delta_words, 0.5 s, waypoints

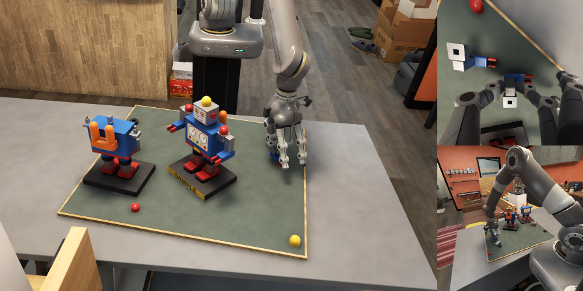R 218 681 911, 0 100 0, 42 0 -91, 14, tips 0 -20 175, 30 100 174, 0 17 178, -30 101 175. Base. Camera 752, 3 60 80, 100 -5 0

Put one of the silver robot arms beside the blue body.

R up 113 tipaway 0 close 14t500515494i500495502m500477489r500506495 B500500500
